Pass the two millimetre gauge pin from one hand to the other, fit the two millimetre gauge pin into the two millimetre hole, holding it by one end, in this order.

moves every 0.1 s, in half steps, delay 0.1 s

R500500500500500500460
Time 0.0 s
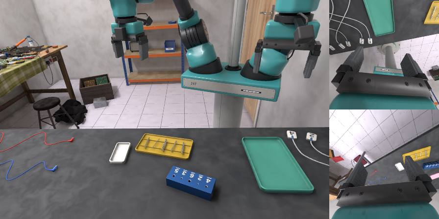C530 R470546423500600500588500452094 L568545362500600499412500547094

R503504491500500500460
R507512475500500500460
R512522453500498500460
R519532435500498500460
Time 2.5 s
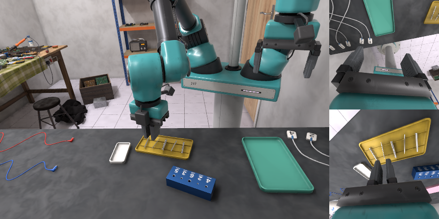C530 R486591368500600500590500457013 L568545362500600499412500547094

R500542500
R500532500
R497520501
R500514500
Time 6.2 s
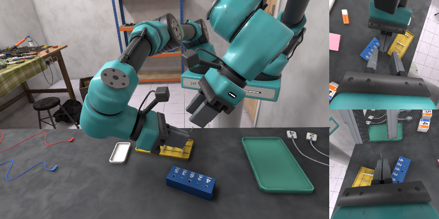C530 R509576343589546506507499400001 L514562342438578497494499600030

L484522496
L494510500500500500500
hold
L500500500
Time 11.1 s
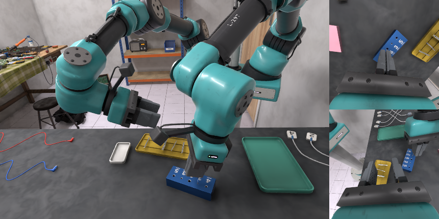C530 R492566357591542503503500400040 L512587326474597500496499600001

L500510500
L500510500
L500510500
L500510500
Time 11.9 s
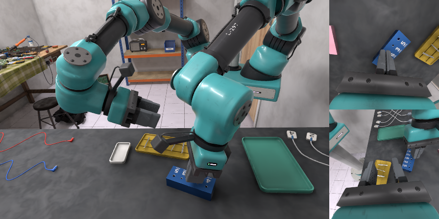C530 R492566357591542503503500400040 L512591326474597500496499600001

hold
L500500500
hold
hold
hold
L500500500500500500512
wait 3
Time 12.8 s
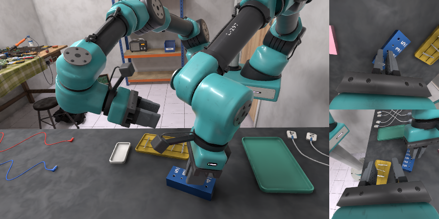C530 R492566357591542503503500400040 L513591326474597500496499600013

L500494500500500500527
L502478501
L504458506
L510440514
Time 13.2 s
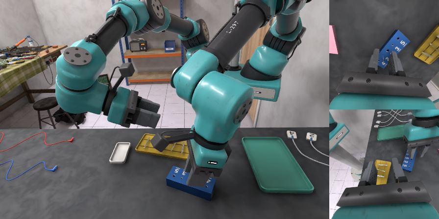C530 R492566357591542503503500400040 L513589326474597500496499600031

L514434520
L516438521
L514458515
L507480509
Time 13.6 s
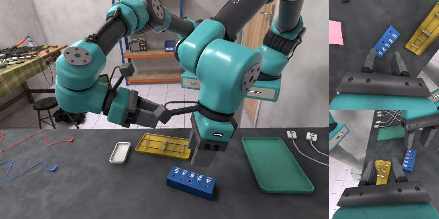C530 R492566357591542503503500400040 L515576330474597499496500600040

hold
hold
hold
hold
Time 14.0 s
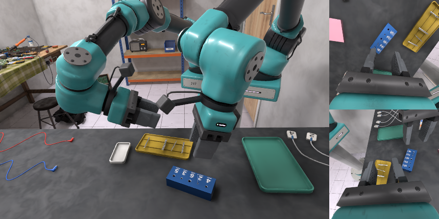C530 R492566357591542503503500400040 L516573331474597500496499600040

hold
hold
hold
hold
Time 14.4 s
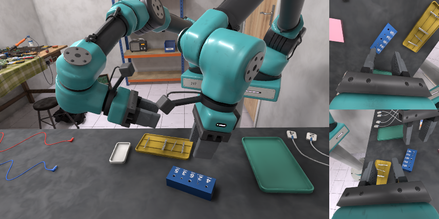C530 R492566357591542503503500400040 L516573331474597500496499600040

hold
hold
hold
hold
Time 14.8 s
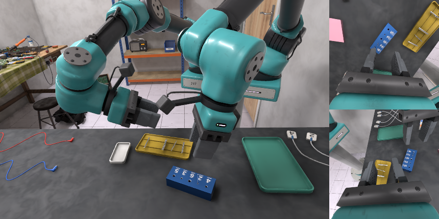C530 R492566357591542503503500400040 L516573331474597500496499600040

done
